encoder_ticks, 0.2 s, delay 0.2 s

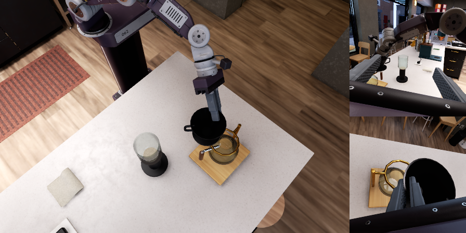R joints -13 52 64 132 -37 30, 701 -158 1125, 63 -31 -71, 10 -88 46, 10. L joints 41 15 131 71 97 22, 364 127 1297, 37 -93 -7, -92 -36 -17, 110. Torso joints 772. Camera 877 -487 1849, -34 29 -90, 70 71 -4
1901,2634,2777,3555,1632,2385,10,2520,2216,3543,2860,3155,2302,110,772

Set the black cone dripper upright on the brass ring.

1927,2729,2588,3752,1670,2069,0,2520,2216,3544,2859,3156,2301,110,772
